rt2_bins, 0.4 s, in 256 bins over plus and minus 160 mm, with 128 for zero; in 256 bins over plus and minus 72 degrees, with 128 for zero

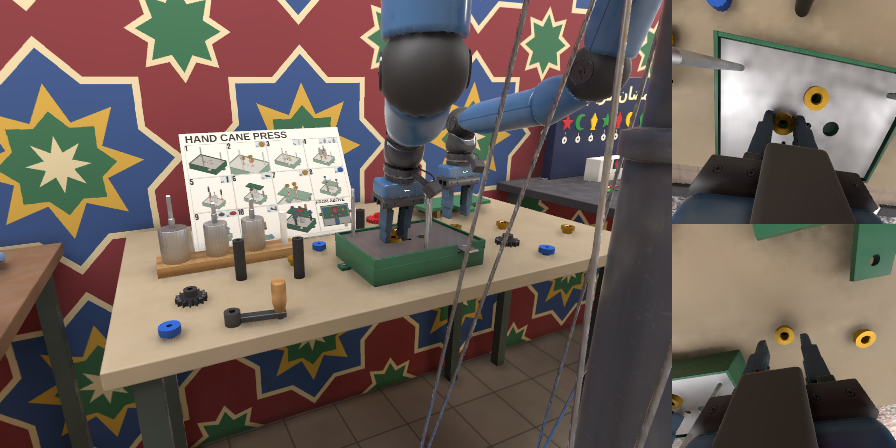R 470 -176 55, 0 0 -100, -1 -100 0, 46. L 357 78 66, 18 0 -98, -1 -100 0, 31. Base. Camera -348 510 337, 88 -38 -29, -40 -92 -2

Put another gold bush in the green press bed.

0 128 128 121 128 128 128 131 128 127 126 128 128 128 141 128 128 128
